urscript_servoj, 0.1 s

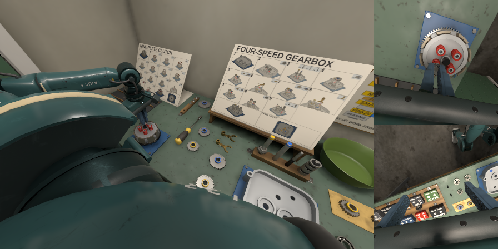R joints 120 -11 64 118 49 101 62, 190 -453 352, 0 0 -100, 0 100 0, 110. L joints 89 113 -95 127 -94 85 -63, 241 469 97, 0 1 -100, -97 -22 0, 9. Torso joints 401. Base. Head 44 46. Camera 87 56 485, 50 48 -72, 69 -72 0
servoj([2.0874, -0.1943, 1.1174, 2.0566, 0.8526, 1.7567, 1.0874]) # right
rq_move(0) # right
servoj([1.5550, 1.9733, -1.6565, 2.2216, -1.6352, 1.4909, -1.0930]) # left
rq_move(234) # left
set_torso([0.401])
set_base([0.000, 0.000, 0.0000])
set_head([0.7673, 0.8062])

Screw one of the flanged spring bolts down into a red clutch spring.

servoj([2.0881, -0.1933, 1.1172, 2.0544, 0.8523, 1.7579, 1.0884]) # right
servoj([1.5443, 1.9685, -1.6473, 2.2229, -1.6303, 1.4875, -1.5759]) # left
rq_move(255) # left
